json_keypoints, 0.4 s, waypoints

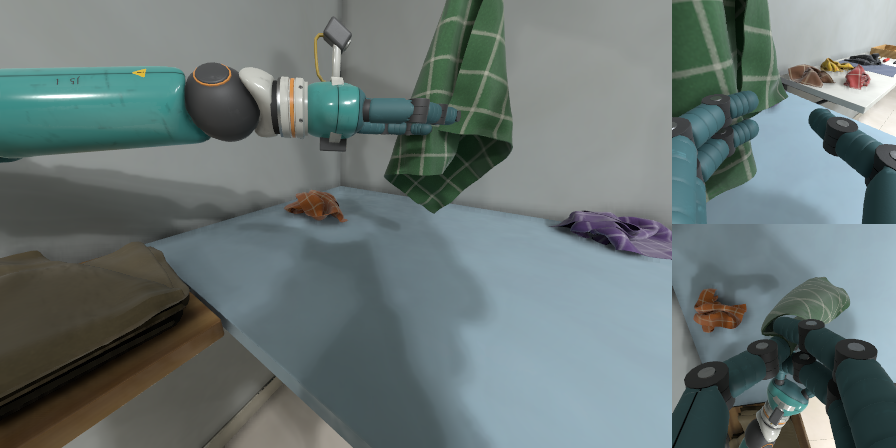R 561 -85 404, 34 -1 -94, -64 -74 -22, 0, tips 0 0 143, 12 1 147, -12 -5 143. L 503 -45 190, 28 -96 -4, -96 -28 0, 36, tips 0 27 145, 12 -26 147, -12 -26 147. Base. Head 10 22. Camera 193 16 173, 91 16 -38, 17 -98 0
{"right": {"points": [520.7, -82.9, 517.1, 567.9, -77.3, 406.5, 555.0, -92.0, 402.1], "thumb": [0.0, -0.2, 142.8], "index": [11.5, 0.9, 146.7], "middle": [-11.5, -5.4, 143.1]}, "left": {"points": [469.3, 70.3, 195.2, 476.1, -52.7, 190.1, 529.9, -36.9, 190.0], "thumb": [0.0, 26.8, 145.5], "index": [11.5, -26.4, 147.0], "middle": [-11.5, -26.3, 147.2]}, "base": [0.0, 0.0, 0.000], "head": [0.174, 0.385]}

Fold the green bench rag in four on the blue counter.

{"right": {"points": [520.6, -83.0, 516.5, 567.8, -77.3, 405.9, 555.0, -92.0, 401.5], "thumb": [0.0, 22.0, 127.6], "index": [11.5, -20.7, 133.2], "middle": [-11.5, -20.6, 134.0]}, "left": {"points": [491.1, 59.7, 194.4, 498.0, -63.2, 189.2, 551.3, -47.6, 189.1], "thumb": [0.0, 26.9, 145.5], "index": [11.5, -26.5, 147.0], "middle": [-11.5, -26.4, 147.1]}, "base": [0.1, -0.1, -0.001], "head": [0.179, 0.385]}
